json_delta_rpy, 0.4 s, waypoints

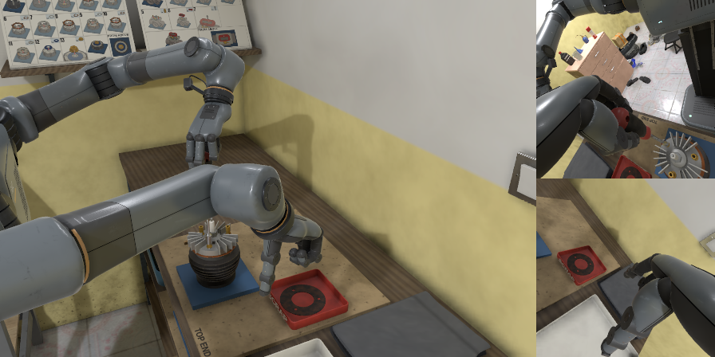R 518 -341 283, 0 1 -100, 94 35 0, 71, tips 17 -13 122, 29 105 124, 6 43 74, -13 40 66. L 488 -14 352, -1 0 -100, 67 74 -1, 29, tips 17 -23 124, 26 -70 125, 6 -67 124, -14 -43 56. Base. Camera 223 -862 738, 40 81 -43, 89 -45 -2

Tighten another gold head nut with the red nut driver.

{"right": {"position": {"x": -1.3, "y": 1.4, "z": 1.0}, "rotation": {"roll": -0.1, "pitch": 0.0, "yaw": 0.0}, "thumb": {"thumb_x": 0.1, "thumb_y": 0.0, "thumb_z": 0.0}, "index": {"index_x": -0.1, "index_y": 0.4, "index_z": 0.2}, "middle": {"middle_x": 0.0, "middle_y": 0.0, "middle_z": 0.1}, "ring": {"ring_x": -0.2, "ring_y": 0.0, "ring_z": -0.4}}, "left": {"position": {"x": -0.9, "y": 0.1, "z": 0.8}, "rotation": {"roll": 0.4, "pitch": -0.4, "yaw": 42.5}, "grip": 0.42, "thumb": {"thumb_x": -0.1, "thumb_y": 5.3, "thumb_z": 0.0}, "index": {"index_x": 0.1, "index_y": -5.5, "index_z": 0.1}, "middle": {"middle_x": 0.0, "middle_y": -7.8, "middle_z": 0.0}, "ring": {"ring_x": 0.0, "ring_y": 1.0, "ring_z": 5.0}}}
